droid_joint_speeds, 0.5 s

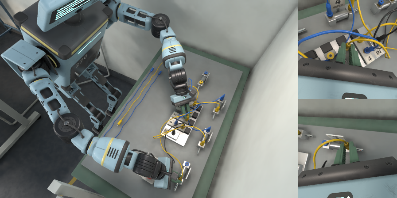R joints 111 28 -93 39 -80 40 -13, 802 -306 84, 64 23 -74, 34 -94 0, 11. L joints 113 12 -99 63 -102 37 18, 714 -13 77, 53 -45 -72, -64 -77 0, 11. Torso joints 402. Base. Camera 765 -467 939, -27 44 -86, 87 49 -1

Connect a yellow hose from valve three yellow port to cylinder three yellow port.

[-0.08, -0.04, 0.00, -0.06, 0.00, -0.02, -0.04, 1.00, 0.04, 0.02, 0.04, 0.02, 0.01, 0.00, -0.01, 1.00, 0.000, 0.000, 0.000, 0.000]
